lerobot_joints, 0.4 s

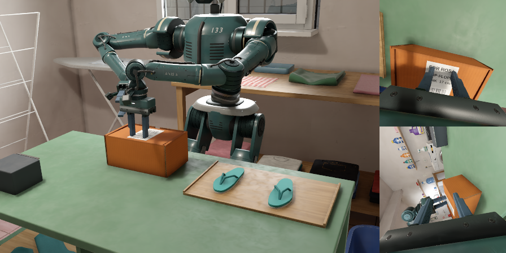R joints 80 75 -123 136 -46 -42 26, 428 -190 151, 87 45 -22, -20 -8 -98, 50. L joints 77 5 -73 61 70 -96 58, 557 7 124, 3 -1 -100, 9 -100 1, 40. Torso joints 430. Base. Camera 1489 821 565, -79 -52 -33, -54 84 -3
{"right_j1.pos": 80.2, "right_j2.pos": 75.4, "right_j3.pos": -123.3, "right_j4.pos": 136.1, "right_j5.pos": -45.7, "right_j6.pos": -42.3, "right_j7.pos": 26.3, "right_grip.pos": 46, "left_j1.pos": 77.0, "left_j2.pos": 4.7, "left_j3.pos": -72.9, "left_j4.pos": 60.5, "left_j5.pos": 69.6, "left_j6.pos": -95.7, "left_j7.pos": 57.8, "left_grip.pos": 36, "t1.pos": 430.4, "forward.pos": 0.0, "left.pos": 0.0, "turn_left.pos": 0.0}

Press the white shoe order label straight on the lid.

{"right_j1.pos": 80.2, "right_j2.pos": 75.3, "right_j3.pos": -123.3, "right_j4.pos": 136.0, "right_j5.pos": -45.6, "right_j6.pos": -42.3, "right_j7.pos": 26.3, "right_grip.pos": 46, "left_j1.pos": 76.7, "left_j2.pos": 3.9, "left_j3.pos": -73.8, "left_j4.pos": 59.4, "left_j5.pos": 68.5, "left_j6.pos": -95.5, "left_j7.pos": 57.6, "left_grip.pos": 36, "t1.pos": 430.3, "forward.pos": -0.1, "left.pos": 0.0, "turn_left.pos": 0.0}
